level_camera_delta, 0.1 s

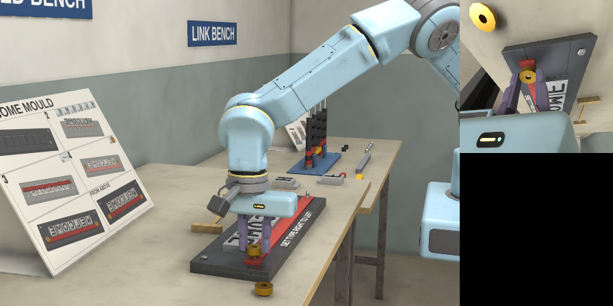R 27 333 933, 0 100 0, -96 0 29, 25. Camera 383, 0 19 98, 100 0 0

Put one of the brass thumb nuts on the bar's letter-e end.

R504503504500558500491
